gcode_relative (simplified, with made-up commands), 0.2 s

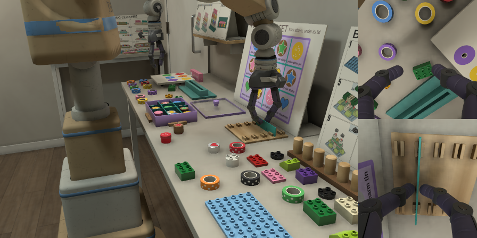R 490 -292 38, 0 0 -100, -100 -1 0, 6, tips 0 -12 146, 0 11 146. L 308 328 121, 0 0 -100, 66 75 0, 38, tips 0 27 146, 0 -27 147. Base. Camera 34 -1100 363, 23 92 -33, 96 -26 -5

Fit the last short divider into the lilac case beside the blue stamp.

T1 G91 G1 X0.0 Y0.0 Z0.0 A0.0 B0.0 C0.0 S0.0
T1 M100 (thumb) 0.0 6.2 -0.1
T1 M100 (index) 0.0 -5.3 -0.1
T2 G91 G1 X0.0 Y0.0 Z0.0 A0.0 B0.0 C0.0 S38.1
